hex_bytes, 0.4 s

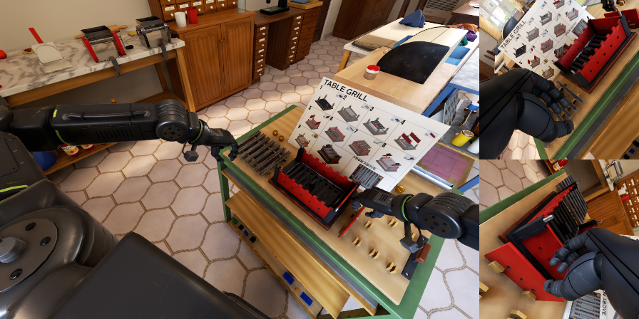R 360 525 261, 19 97 18, -67 0 74, 18, tips 13 24 105, 20 55 106, 5 55 106, -8 34 55, -18 33 50. L -39 425 377, 9 99 4, -90 10 -43, 16, tips 13 -25 104, 20 -53 105, 5 -54 105, -8 -34 55, -18 -33 50. Base. Head 29 49. Camera 639, 0 75 66, 100 0 0

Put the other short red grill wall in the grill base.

819800859800800800C6C800800800800800800800800800800800800800800800800800800800800800CBC800800800800800800800800800800800800800800800800800800800800
